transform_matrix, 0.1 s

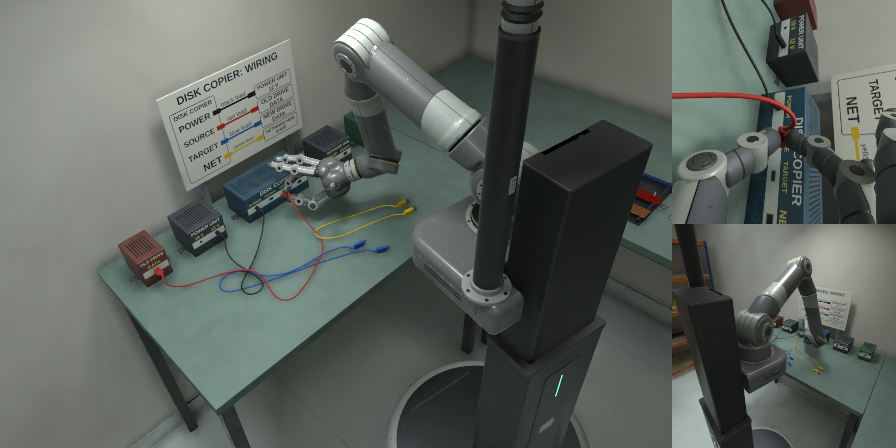R 625 218 92, 53 77 -35, 43 10 90, 3, tips 0 -15 176, 30 102 174, 0 11 178, -30 94 176. Base. Camera -544 704 1082, 66 -35 -67, -53 -84 -9
matrix: -0.730 0.433 0.529 0.625 0.624 0.103 0.775 0.218 0.281 0.896 -0.345 0.092; gripper: 0.003; thumb: 0.000 -0.015 0.176; index: 0.030 0.102 0.174; middle: 0.000 0.011 0.178; ring: -0.030 0.094 0.176
base: 0.000 0.000 0.000

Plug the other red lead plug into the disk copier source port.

matrix: -0.784 0.359 0.506 0.634 0.553 0.034 0.833 0.226 0.282 0.933 -0.225 0.068; gripper: 0.000; thumb: 0.000 -0.004 0.171; index: 0.030 0.108 0.170; middle: 0.000 -0.007 0.169
